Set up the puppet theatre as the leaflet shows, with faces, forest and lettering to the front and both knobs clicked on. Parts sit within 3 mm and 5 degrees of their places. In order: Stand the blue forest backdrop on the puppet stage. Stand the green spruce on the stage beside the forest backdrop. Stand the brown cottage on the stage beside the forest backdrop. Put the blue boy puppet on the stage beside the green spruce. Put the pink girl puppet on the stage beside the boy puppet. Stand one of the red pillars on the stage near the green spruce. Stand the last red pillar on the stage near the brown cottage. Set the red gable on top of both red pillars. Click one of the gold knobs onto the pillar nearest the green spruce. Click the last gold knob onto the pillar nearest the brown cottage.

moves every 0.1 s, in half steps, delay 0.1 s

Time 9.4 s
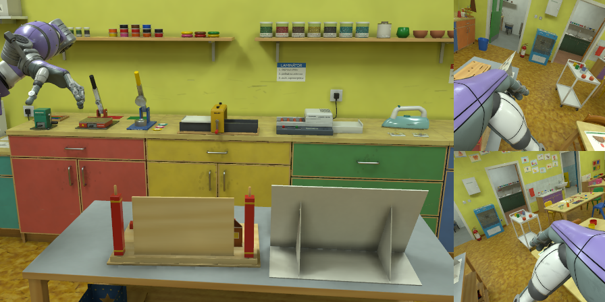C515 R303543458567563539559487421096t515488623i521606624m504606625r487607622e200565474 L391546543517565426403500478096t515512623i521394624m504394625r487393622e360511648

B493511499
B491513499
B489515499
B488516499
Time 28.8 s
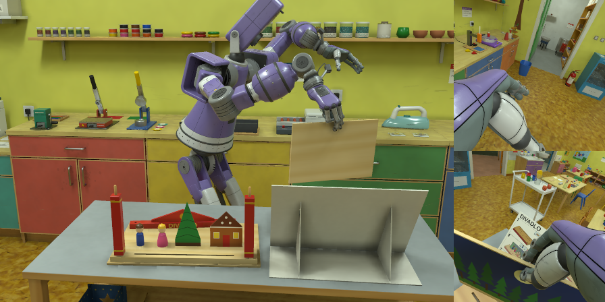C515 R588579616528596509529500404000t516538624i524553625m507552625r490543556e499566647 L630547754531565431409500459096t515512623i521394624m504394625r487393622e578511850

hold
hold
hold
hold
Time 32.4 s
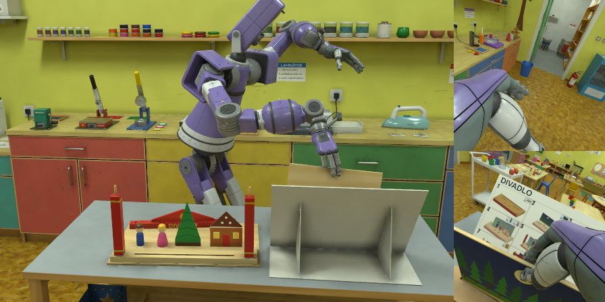C515 R588617614524597493497493400000t515538624i523553625m506552625r490543556e502581652 L631546756532565431409500458096t515512623i521394624m504394625r487393622e579511852

hold
R502506497501500496500
R503512495501502491500
R502510497502502494500
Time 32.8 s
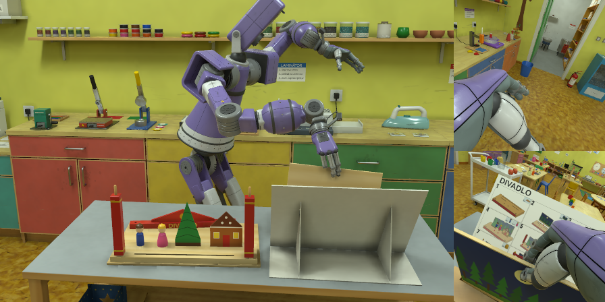C515 R588618614525597493496494400000t515538624i523553625m506552625r490543556e502582652 L631546756532565431409500458096t515512623i521394624m504394625r487393622e579511852

R501506498501500496500
R499506502
R494506501500500497500
R490506500501500496500
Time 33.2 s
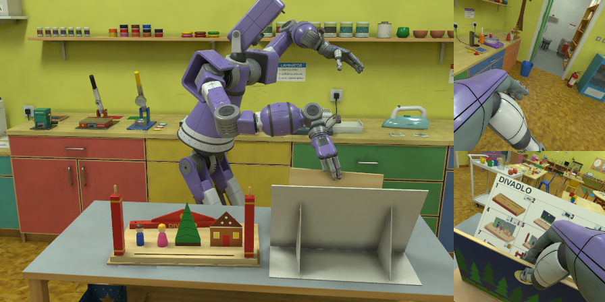C515 R588620614528596493495494400000t515538624i523553625m506552625r490543556e501583652 L631546756532565431409500458096t515512623i521394624m504394625r487393622e579511852

R487504501501500496500
R490502503500500497500
hold
hold
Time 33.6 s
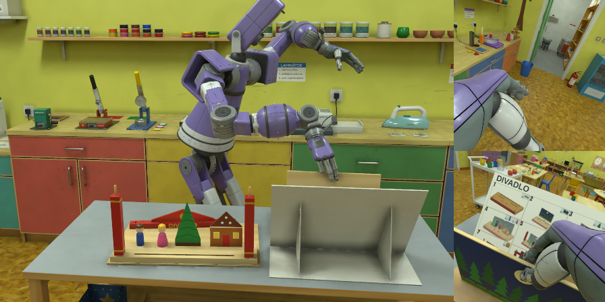C515 R586621614531595493495494400000t515538624i523553625m506552625r490543556e497584652 L631546756532565431409500458096t515512623i521394624m504394625r487393622e579511852

hold
R500502500
R500504500
R500508503
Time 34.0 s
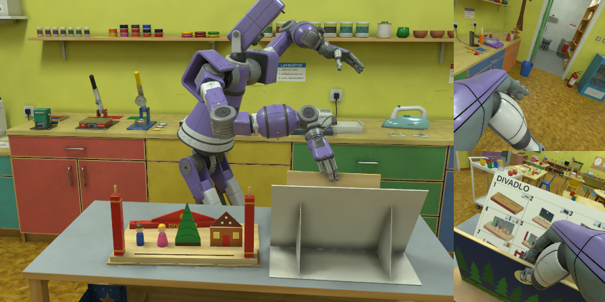C515 R586621614531595493495494400000t515538624i523553625m506552625r490543556e497584652 L631546756532565431409500458096t515512623i521394624m504394625r487393622e579511852

R500508503
R500508503
R499506502t501534483i496484493m497479486
R500504500t500512496i499494498m499492496
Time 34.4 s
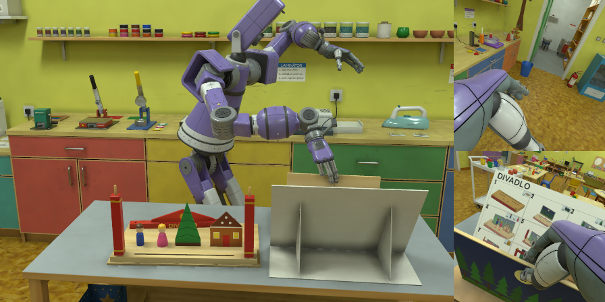C515 R586623614531595493495494400000t515538624i523553625m506552625r490543556e497584652 L631546756532565431409500458096t515512623i521394624m504394625r487393622e579511852

Rt500499500i501500500m500501500
R500502500500500500500t500499500i504502500
Rt500499500i502502500m500502500
Rt500499500i501503500m500502500
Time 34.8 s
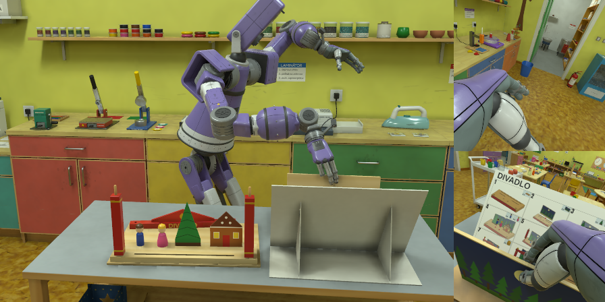C515 R586623614531595493495494400004t515535625i523555625m506553626r490543556e497585652 L631546756532565431409500458096t515512623i521394624m504394625r487393622e579511852

Rt500496500i501506500m500507500r500499501
Rm500507499r500499505
Rt500498500i500503500m500505500r500497507
Rr500498507
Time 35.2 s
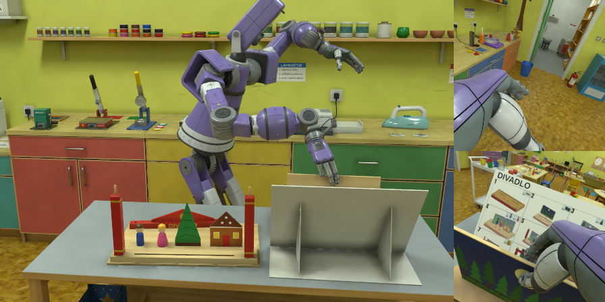C515 R586624614531595493495494400013t515532625i524560625m506560625r490542559e497585652 L631546756532565431409500458096t515512623i521394624m504394625r487393622e579511852

R500498500t500501500r500499505
R500492500r500500503
R500484500
R497472500
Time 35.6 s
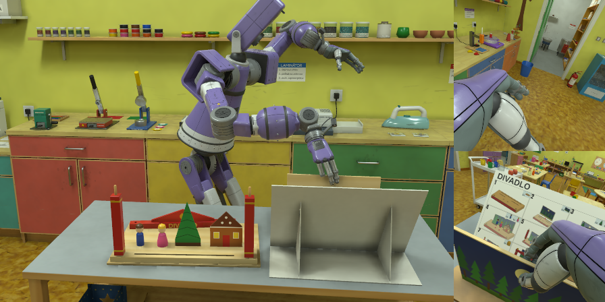C515 R586622614531595493495494400013t515533625i524560625m506561626r490541565e497584652 L631546756532565431409500458096t515512623i521394624m504394625r487393622e579511852

R492462497498498499500t500498500i500503500m500503500
R480456490493492495500t500495500i500506500m500506500
R464456482491488491500r500500501
R448464473488484489500m500503500
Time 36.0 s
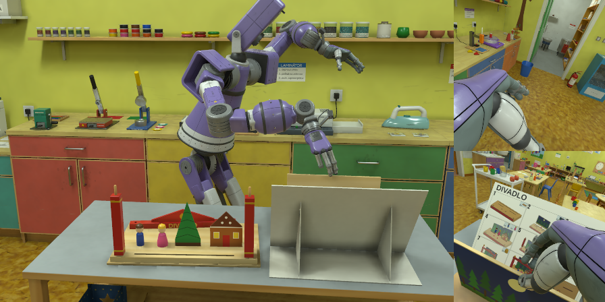C515 R583614613534594491499491400019t515530625i524564625m506565626r490541565e494582650 L631546756532565431409500458096t515512623i521394624m504394625r487393622e579511852

R442472471487482488500
R452480478490482490500
R470486486493488493500
R484494491
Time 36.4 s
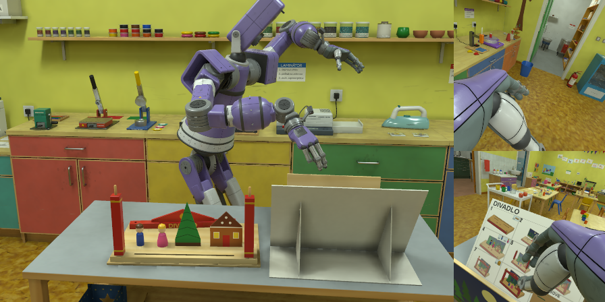C515 R573608607543590488510482402023t515528625i524566625m506566626r490541566e476577648 L631546756532565431409500458096t515512623i521394624m504394625r487393622e579511852

hold
R500500500
hold
hold
hold
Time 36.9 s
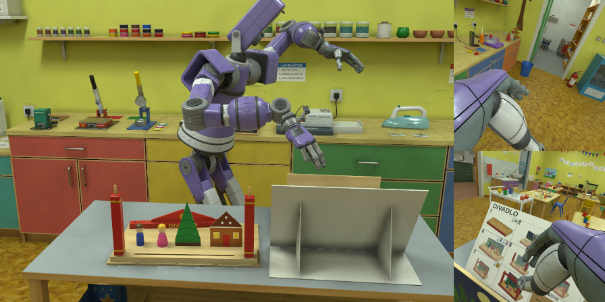C515 R572608607544589488511481402023t515528625i524566625m506566626r490541566e473576648 L631546756532565431409500458096t515512623i521394624m504394625r487393622e579511852

B500500499
B500500491
B500500478
B499501464
B499501451
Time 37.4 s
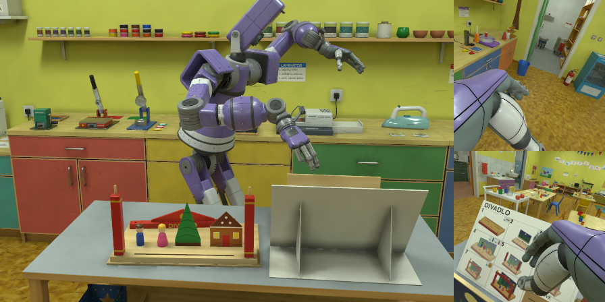C515 R567608605543589487508481402023t515528625i524566625m506566626r490541566e469576649 L630546752530565430408500461096t515512623i521394624m504394625r487393622e581511849

B499501440
B499501433
B499501430
B499501427
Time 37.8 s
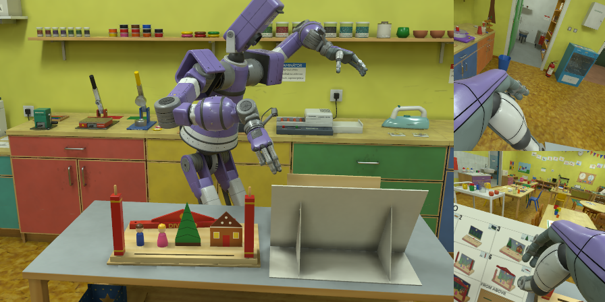C515 R532608595540589478488481402023t515528625i524566625m506566626r490541566e449576656 L624546726515565426402500480096t515512623i521394624m504394625r487393622e593511834

B498501431
B498501437
B499501444
B500501456
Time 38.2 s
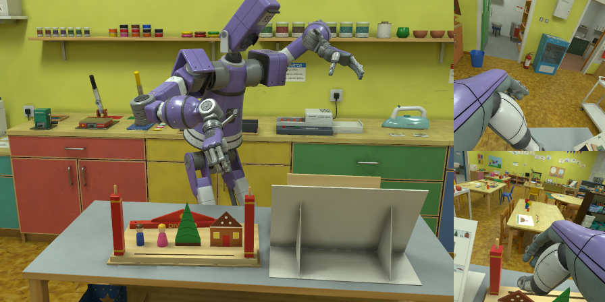C515 R495608592534589471468481407023t515528625i524566625m506566626r490541566e425576670 L612546702500565424400500501096t515512623i521394624m504394625r487393622e605511813

B500500467
B500500482
hold
hold
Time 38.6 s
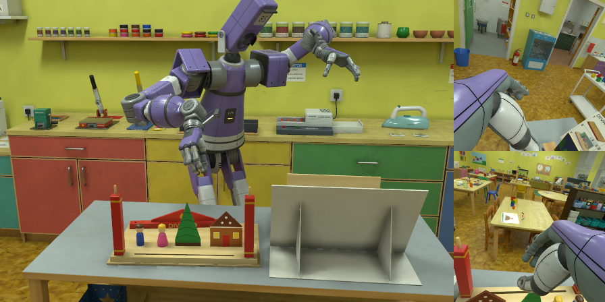C515 R480608593532589468461482410023t515528625i524566625m506566626r490541566e415576678 L606546693493565425400500509096t515512623i521394624m504394625r487393622e609511802

hold
hold
hold
R493506495503496500500
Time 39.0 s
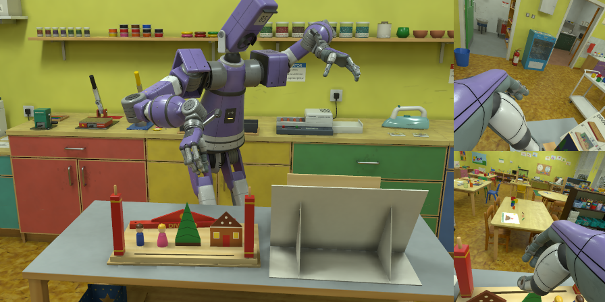C515 R481608593532589468461481410023t515528625i524566625m506566626r490541566e416576678 L606546693493565425400500509096t515512623i521394624m504394625r487393622e609511802

R487512491504490501500
R479520485509482501500
R474528479513476499500
R469532475513474499500
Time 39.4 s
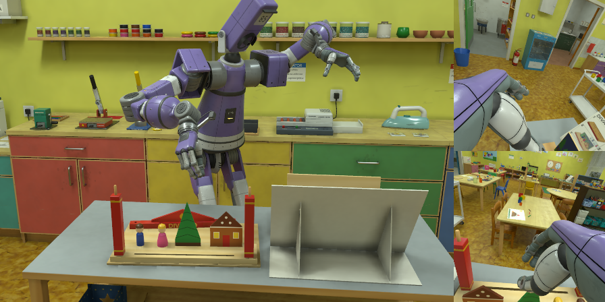C515 R478611591534591476470486405023t515528625i524566625m506566626r490541566e414575679 L606546693493565425400500509096t515512623i521394624m504394625r487393622e609511802

R467534474514474500500
R467532474514474500500
R472532477510476500500
R479534485507482500500
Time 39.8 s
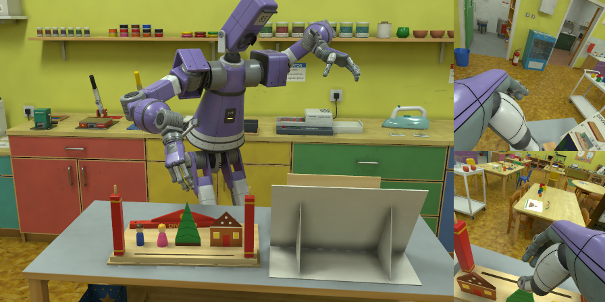C515 R471619586537593493489497401023t515528625i524566625m506566626r490541566e415574678 L606546693493565425400500509096t515512623i521394624m504394625r487393622e609511802

R489530492504490501500
R495524497
R500518500500498500500
hold
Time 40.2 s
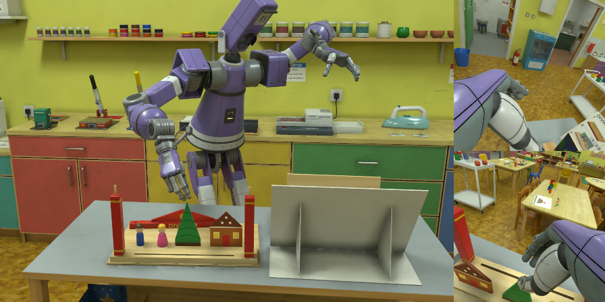C515 R469625584537593498496500400023t515528625i524566625m506566626r490541566e417576677 L606546693493565425400500509096t515512623i521394624m504394625r487393622e609511802

hold
R500500500
hold
R500502500
R500508500
R500516500
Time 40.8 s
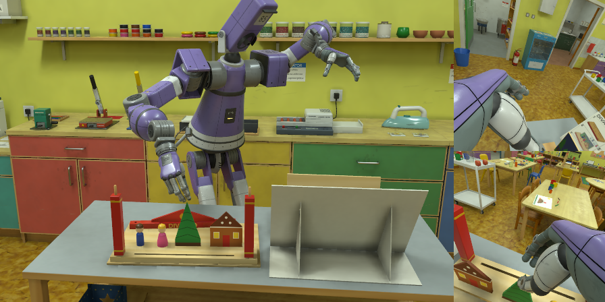C515 R469625584537593498497500400023t515528625i524566625m506566626r490541566e418576677 L606546693493565425400500509096t515512623i521394624m504394625r487393622e609511802

R500530500
R500540500
R500548500
R500552500
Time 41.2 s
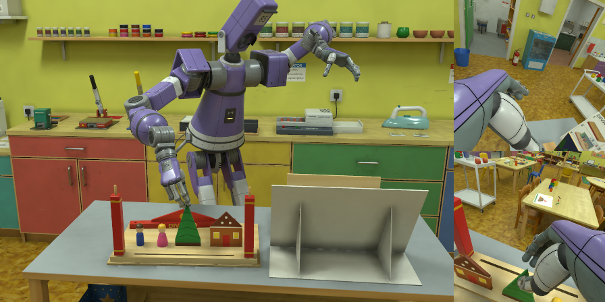C515 R468631584537593499497500400023t515528625i524566625m506566626r490541566e419578677 L606546693493565425400500509096t515512623i521394624m504394625r487393622e609511802

R498544499
R500536500
R500526500
R500516500
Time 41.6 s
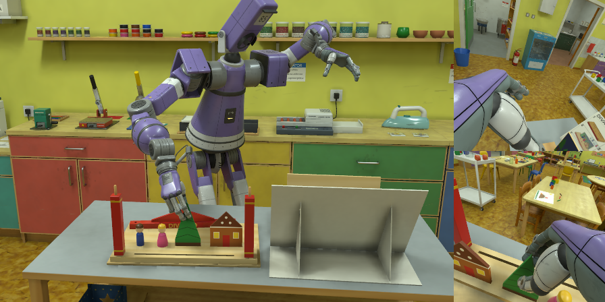C515 R468641584537593499497500400023t515528625i524566625m506566626r490541566e421582677 L606546693493565425400500509096t515512623i521394624m504394625r487393622e609511802

hold
hold
hold
Rt500506500i500496500m500494500
hold
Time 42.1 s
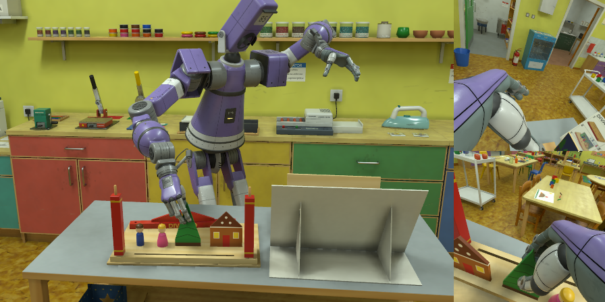C515 R468643584537593498497500400023t515528625i524566625m506566626r490541566e422583677 L606546693493565425400500509096t515512623i521394624m504394625r487393622e609511802

Rt500506500i500496500m500494500
Rt500505500i500495500m500494500
Rt500505500m500494500
Rt500505500i500495500m500494500
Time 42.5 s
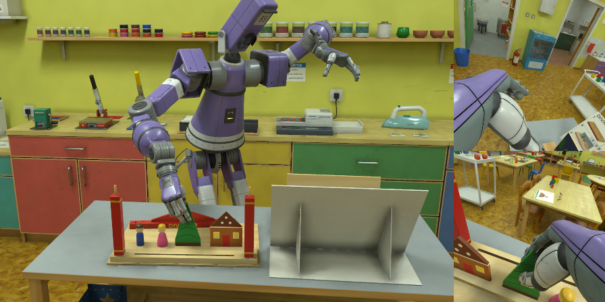C515 R468643584537593498497500400009t515535625i524561625m506558626r490541566e422583677 L606546693493565425400500509096t515512623i521394624m504394625r487393622e609511802

Rt500505500i500495500m500494500
Rt500500499i500495500m500499499
Ri500495500
Ri500495500
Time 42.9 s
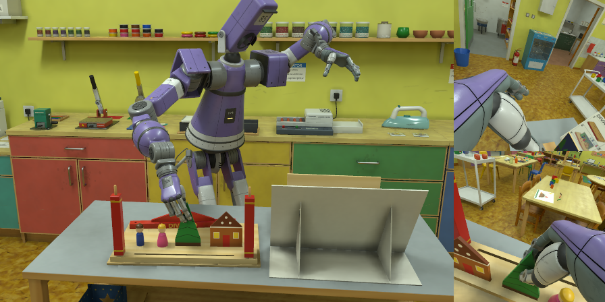C515 R468643584537593498497500400004t515536625i524555626m507555626r490541566e422583677 L606546693493565425400500509096t515512623i521394624m504394625r487393622e609511802

Rt502522493i498493497m499489496r500500498
Rt505539481i496485492m498481490r500500497
Rt507549469i494479487m497476485
Rt507547470i494477487m497475484r500500497
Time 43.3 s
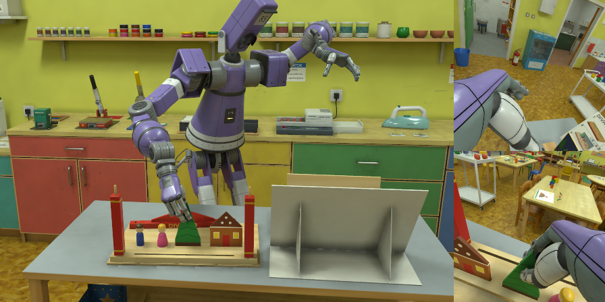C515 R468643584537593498497500400000t515539624i524554625m507554626r490541564e422583677 L606546693493565425400500509096t515512623i521394624m504394625r487393622e609511802

R500496500t507546471i494478488r500500497
R500490500
R500476500r500500497
R502460501
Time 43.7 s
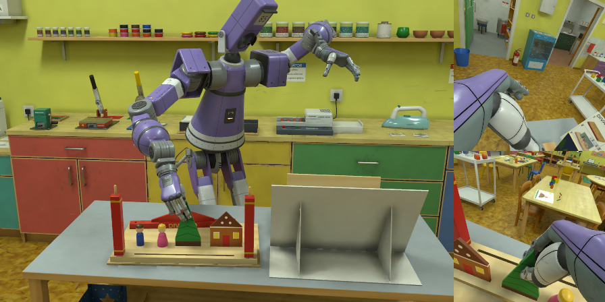C515 R468642584537593498497500400000t515540624i524554625m507554626r490541561e422583677 L606546693493565425400500509096t515512623i521394624m504394625r487393622e609511802

R500442500r500501497
R500428500
R500414500
R500408500r500501498
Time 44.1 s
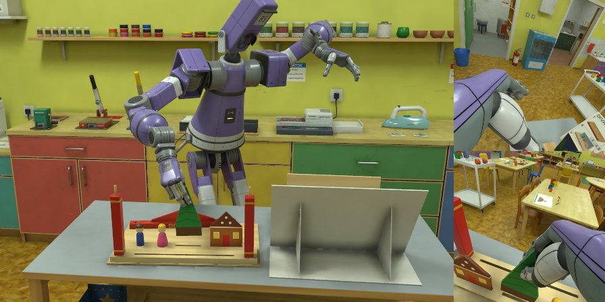C515 R469628584537593498497499400000t515540624i524554625m507554626r490542558e418578677 L606546693493565425400500509096t515512623i521394624m504394625r487393622e609511802

R500408500
R502404501
R504406505503504500500
R510406514503510500500
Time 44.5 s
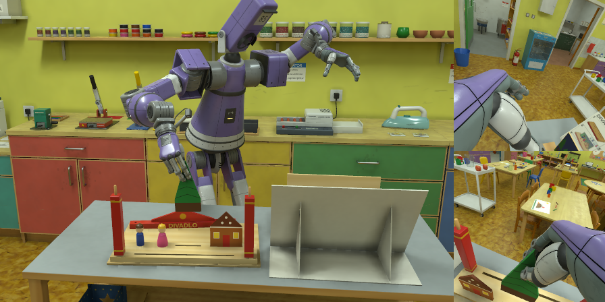C515 R469607584537593498496500400000t515540624i524554625m507554626r490542556e416571676 L606546693493565425400500509096t515512623i521394624m504394625r487393622e609511802

R515414523500518500500
R518416530500524500500
R518432530500522500500t507545471m497474483r500501499
R515450523500518500500
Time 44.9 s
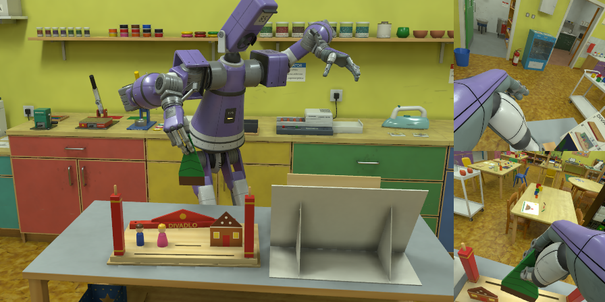C515 R471591589537593494484500401000t515540624i524554625m507554626r490542556e414565676 L606546693493565425400500509096t515512623i521394624m504394625r487393622e609511802

R510472514502510501500
R505490506502504501500
R502498501
hold
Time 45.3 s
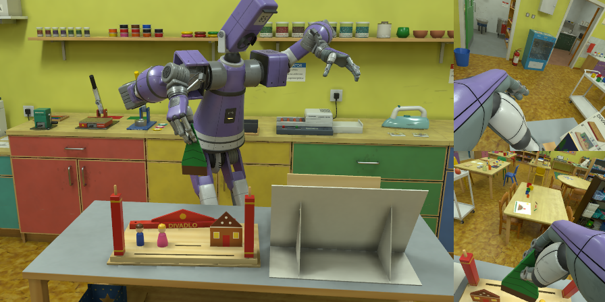C515 R473584592536593491474500403000t515540624i524554625m506554626r490543555e415563675 L606546693493565425400500509096t515512623i521394624m504394625r487393622e609511802

hold
B501502503
B502506511
B505512523
B508518535
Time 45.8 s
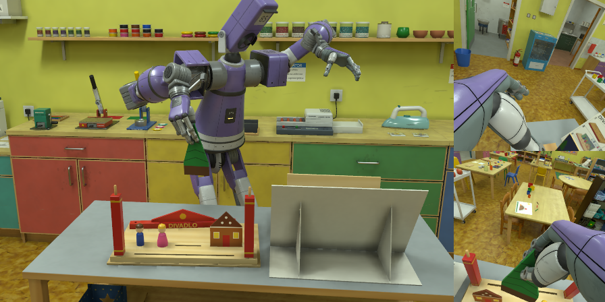C515 R476584592536593491476500403000t515540624i524554625m506554626r490543555e418563674 L608546695495565425400500507096t515512623i521394624m504394625r487393622e609511804

B509524545
B511528552
B512532559
B513535564
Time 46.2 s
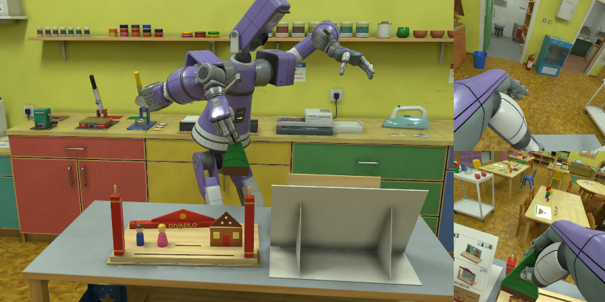C515 R511584592537593496489500401000t515540624i524554625m506554626r490543555e441563666 L628546711504565424400500495096t515512623i521394624m504394625r487393622e615511819

B513536567
B512534564
Rm497474482 B512532561
B511530555
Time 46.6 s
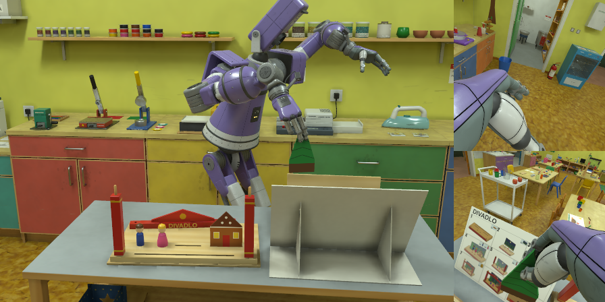C515 R563584601537593504509500400000t515540624i524554625m506554626r490543555e480563659 L654547741519565427403500475096t515512623i521394624m504394625r487393622e619511844

B510526549
B508521540
B506515528
B503509516
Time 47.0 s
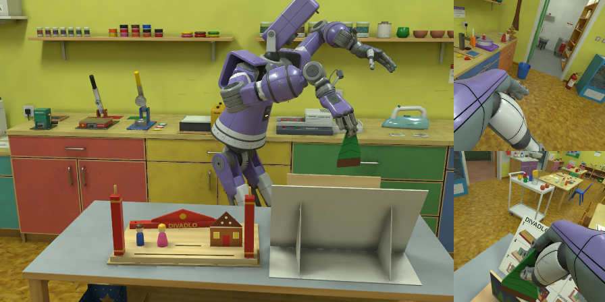C515 R601583615536593509524500403000t516540624i524554625m507554626r490543555e509563660 L670547767530565430408500460096t515512623i521394624m504394625r487393622e619511864

hold
hold
hold
hold
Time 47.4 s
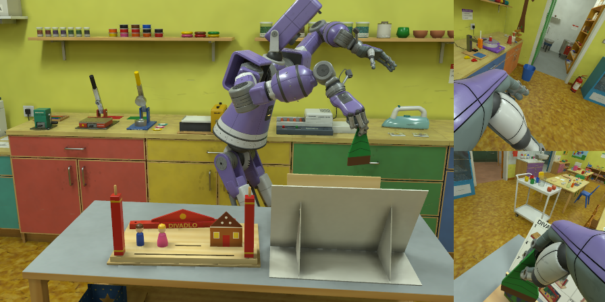C515 R607583618535593510527500404000t516540624i524554625m507554626r490543555e515563660 L671546772532565431409500458096t515512623i521394624m504394625r487393622e619511868

hold
hold
R500500500
Rt507544472m497473481
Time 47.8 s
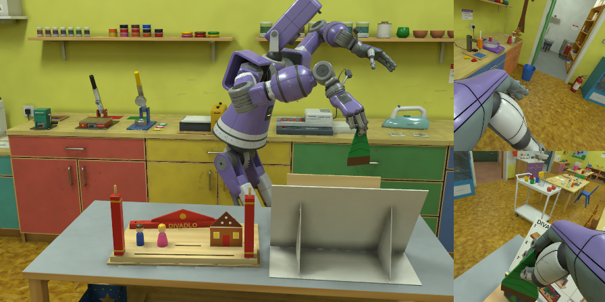C515 R607583618536593510527500404000t516540624i524554625m507554626r490543555e515563660 L671546772532565431409500458096t515512623i521394624m504394625r487393622e619511867

hold
hold
R502516504500506500500
R505534506499512502500
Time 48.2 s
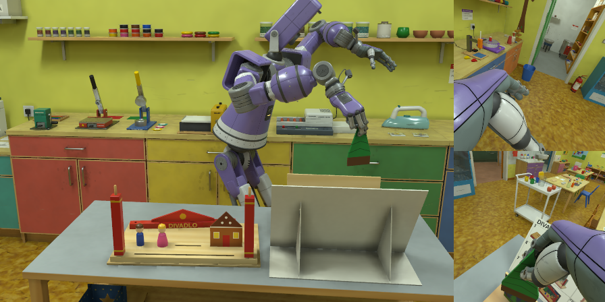C515 R607584618536593510526500403000t516540624i524554625m506553625r490543555e515563660 L671546772532565431409500458096t515512623i521394624m504394625r487393622e619511867

R510558510499518502500
R514578515497526500500
R516594519496530502500
R516594519498530503500
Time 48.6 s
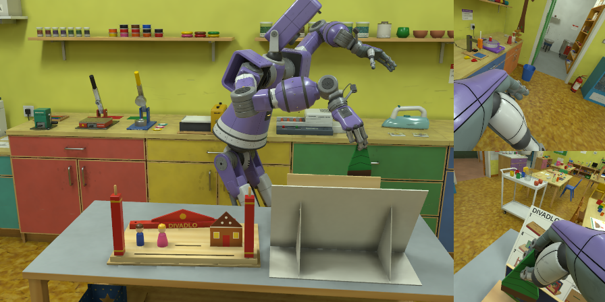C515 R609596620536593504513499401000t516540624i524554625m506553625r490543555e516567661 L671546772532565431409500458096t515512623i521394624m504394625r487393622e619511867

R513596517499528502500
R511592513497524500500
R506588509499516502500
R504580505499508502500
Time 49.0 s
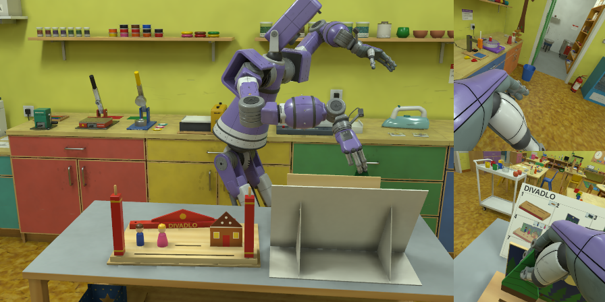C515 R612619624535594494491497400000t516540624i524554625m506553625r490543555e522576663 L671546772532565431409500458096t515512623i521394624m504394625r487393622e619511867

R502568501
R500552500
R500536500
R500520500
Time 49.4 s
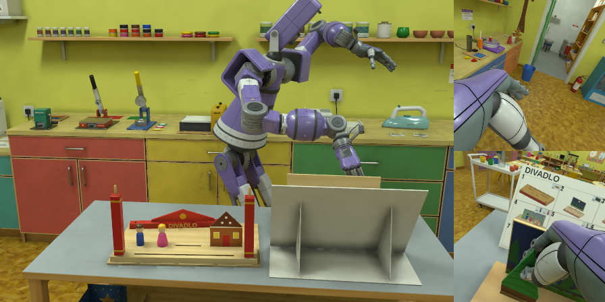C515 R612633624534594493489497401000t516540624i524554625m506553625r490543555e524582665 L671546772532565431409500458096t515512623i521394624m504394625r487393622e619511867

R500508500
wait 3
R500500500
R500502500m497473480
R500506500498498499500
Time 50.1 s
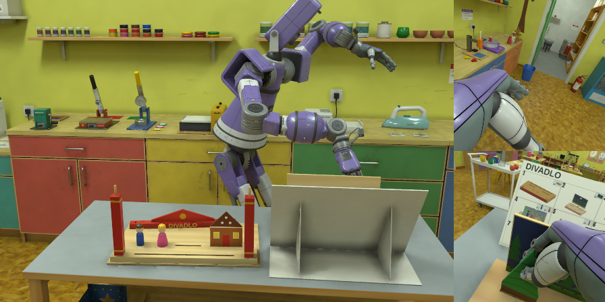C515 R612635624534594493489497401000t516540624i524554625m506553625r490543555e524583665 L671546772532565431409500458096t515512623i521394624m504394625r487393622e619511867

R500508500
R500508500
R500508500
R500506500
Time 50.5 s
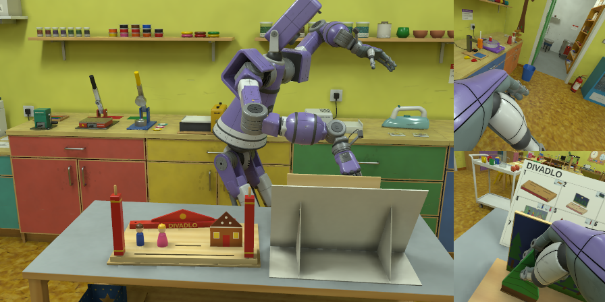C515 R612636624535594493490496401000t516539624i524554625m506553625r490543555e524584665 L671546772532565431409500458096t515512623i521394624m504394625r487393622e619511867

R500504500
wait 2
R500502500
R500498500
R500494500501498498500t506544473
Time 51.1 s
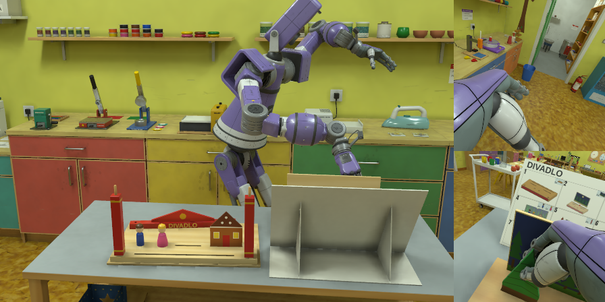C515 R612637624535594493490496401000t516539624i524554625m506553625r490543555e524584665 L671546772532565431409500458096t515512623i521394624m504394625r487393622e619511867

R500490500500498497500
R498490499500498497500
R498494499
R500498500
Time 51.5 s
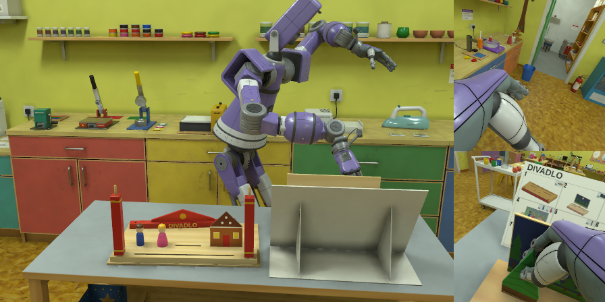C515 R612635624536593493491496400000t516539624i524554625m506553625r490543555e523583665 L671546772532565431409500458096t515512623i521394624m504394625r487393622e619511867

hold
hold
R500500500500498500500
R500502500
R500506500
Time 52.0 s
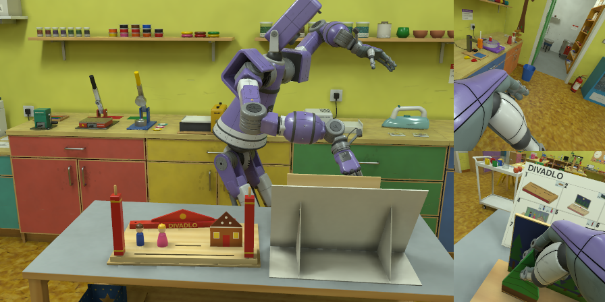C515 R612635624536593494492497400000t516539624i524554625m506553625r490543555e523583665 L671546772532565431409500458096t515512623i521394624m504394625r487393622e619511867

R500508500
R500508500
R500506500
R500506500
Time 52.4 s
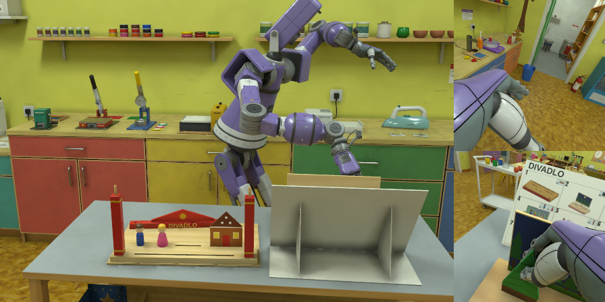C515 R612636624536593494492497400000t516539624i524554625m506553625r490543555e523583665 L671546772532565431409500458096t515512623i521394624m504394625r487393622e619511867

hold
hold
R500500500
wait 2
R500502500
R500504500
R499508502
